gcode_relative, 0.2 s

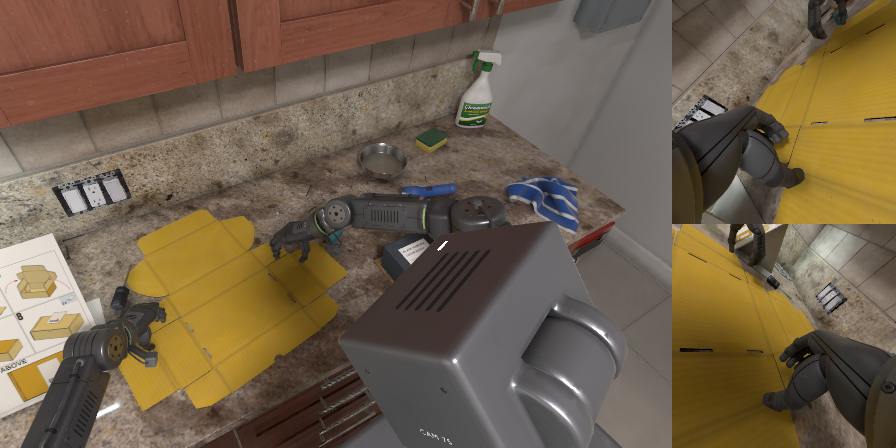R 637 -154 38, 10 12 -99, 63 76 16, 47, tips 13 9 105, 18 69 105, 3 69 105, -10 69 102, -23 71 92. L 614 182 39, 13 -10 -99, -75 64 -16, 46, tips 13 -10 104, 17 -69 105, 4 -69 105, -10 -69 102, -23 -71 92. Base. Camera 43 165 868, 55 -42 -73, -57 -82 4

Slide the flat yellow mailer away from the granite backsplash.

T1 G91 G1 X32.2 Y-3.5 Z-7.1 A0.2 B-0.6 C-0.5 S46.7
T2 G91 G1 X28.4 Y7.9 Z-7.2 A-0.1 B0.0 C0.4 S46.2
